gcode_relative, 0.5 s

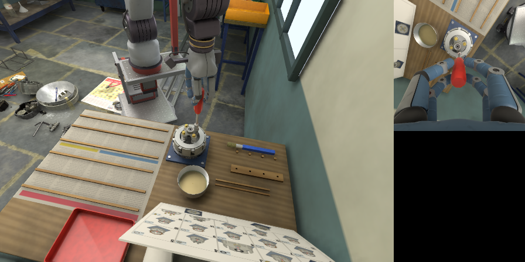R 838 33 259, 1 1 -100, -99 11 -1, 18, tips 18 -17 146, 18 17 147, -18 16 147, -18 -17 146. Camera 1223 -175 626, -56 31 -77, 43 90 5

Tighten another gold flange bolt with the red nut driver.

G91 G1 X0.0 Y0.0 Z0.0 A0.0 B0.0 C0.0 S5.5
M100 (thumb) -0.2 7.3 0.0
M100 (index) 0.0 -6.1 0.0
M100 (middle) 0.0 -6.2 0.1
M100 (ring) 0.0 6.2 0.0
